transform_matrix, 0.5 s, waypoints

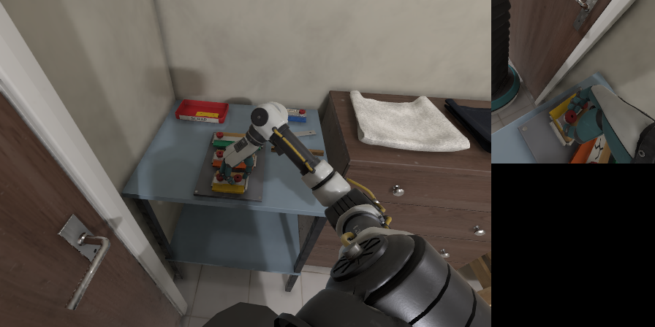R 448 -350 58, 0 -1 -100, 34 94 0, 30, tips 15 25 124, 24 69 125, 7 69 125, -10 40 66, -22 39 59. Base. Head -39 44. Camera 69 -57 611, 53 -45 -72, -63 -77 2
matrix: -0.942 0.337 0.003 0.448 0.337 0.942 -0.005 -0.350 -0.005 -0.004 -1.000 0.058; gripper: 0.030; thumb: 0.015 0.025 0.124; index: 0.024 0.069 0.125; middle: 0.007 0.069 0.125; ring: -0.010 0.040 0.066; little: -0.022 0.039 0.059
base: 0.000 0.000 0.000
head: -0.688 0.771

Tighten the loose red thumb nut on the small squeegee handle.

matrix: -0.971 0.240 -0.004 0.448 0.240 0.971 0.003 -0.351 0.004 0.002 -1.000 0.059; gripper: 0.006; thumb: 0.015 0.032 0.124; index: 0.023 0.061 0.125; middle: 0.006 0.063 0.124; little: -0.021 0.039 0.059
head: -0.686 0.772
